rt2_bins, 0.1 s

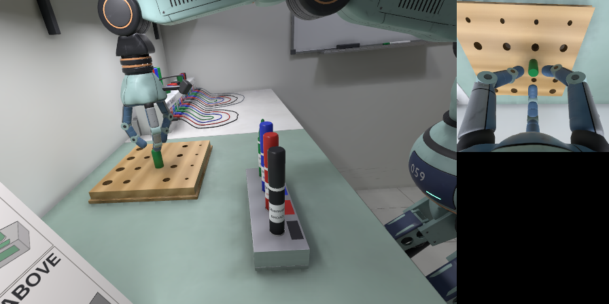R 675 15 91, 2 0 -100, 50 86 1, 35, tips 0 -25 146, 22 13 147, -22 13 146. Base. Camera 475 514 277, 6 -91 -41, -100 -3 -9

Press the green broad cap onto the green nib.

0 128 128 127 128 128 128 191 128 128 128 128 128 128 128 128 128 128 128 128
